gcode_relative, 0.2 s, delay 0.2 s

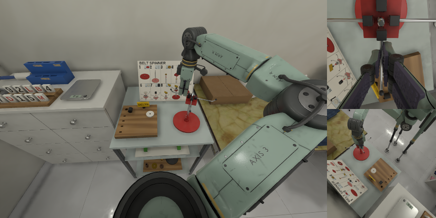R 702 -132 237, 1 4 -100, -95 31 1, 4. Base. Head -3 45. Camera 237 -4 586, 70 -4 -71, -5 -100 0

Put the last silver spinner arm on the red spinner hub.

G91 G1 X0.1 Y0.0 Z-2.7 A0.0 B0.0 C0.0 S0.0
